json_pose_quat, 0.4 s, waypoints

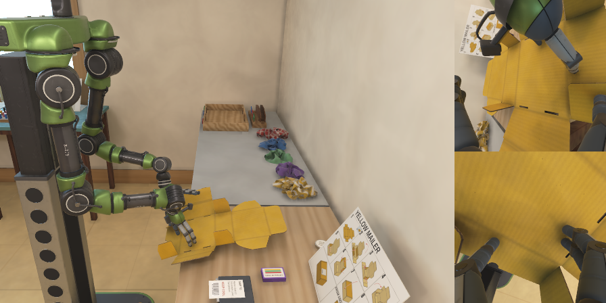R 418 -39 839, 31 0 -95, 58 -79 19, 101, tips 0 -60 145, 12 59 147, -12 58 147. L 415 58 907, 68 -54 -50, -58 1 -81, 126, tips 0 103 127, 12 -102 129, -12 -101 129. Base. Camera 535 -1234 1739, 4 92 -39, 100 -3 3
{"right": {"position": [0.418, -0.039, 0.839], "rotation": [0.051, 0.936, 0.316, 0.149], "gripper": 0.101, "thumb": [0.000, -0.060, 0.145], "index": [0.012, 0.059, 0.147], "middle": [-0.012, 0.058, 0.147]}, "left": {"position": [0.415, 0.058, 0.907], "rotation": [0.134, -0.510, 0.699, -0.482], "gripper": 0.126, "thumb": [0.000, 0.103, 0.127], "index": [0.012, -0.102, 0.129], "middle": [-0.012, -0.101, 0.129]}, "base": [0.000, 0.000, 0.000]}

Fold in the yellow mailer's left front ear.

{"right": {"position": [0.419, -0.039, 0.836], "rotation": [0.056, 0.935, 0.316, 0.149], "gripper": 0.102, "thumb": [0.000, -0.060, 0.146]}, "left": {"position": [0.423, 0.045, 0.885], "rotation": [0.132, -0.510, 0.699, -0.484], "thumb": [0.000, 0.104, 0.126], "index": [0.012, -0.103, 0.129], "middle": [-0.012, -0.102, 0.128]}}
